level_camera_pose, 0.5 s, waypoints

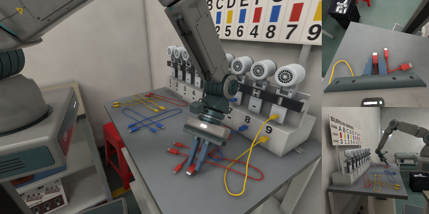R 69 350 322, -37 82 -43, -75 0 66, 15. Camera 1173, -3 46 88, 100 7 0
R517587331463582457425500566015

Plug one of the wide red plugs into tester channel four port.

R518574343482582446405500533000
